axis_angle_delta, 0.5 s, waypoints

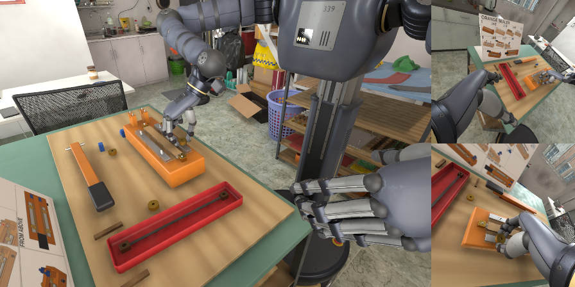R 496 -134 98, 0 1 -100, 95 -32 -1, 18, tips 14 30 124, 23 64 125, 6 62 125, -10 43 56, -22 42 51. L 517 297 256, -36 -74 -57, -93 31 18, 96, tips 15 12 123, 21 -106 124, 4 -106 125, -13 -107 122, -28 -104 102. Base. Camera 766 371 441, -51 -67 -54, -78 63 -3

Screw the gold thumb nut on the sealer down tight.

right position: 0.1 0.2 0.1; rotation: -0.01 0.00 -1.00 59.3; gripper: 0.4; thumb: 0.4 1.3 -0.4; index: -0.1 -0.5 -0.1; middle: 0.0 -0.5 -0.2; ring: 0.0 0.0 0.0; little: 0.1 -0.2 0.2
left position: 0.1 0.1 0.0; rotation: -0.99 0.12 -0.02 0.1
base: 0.0 0.0 0.0
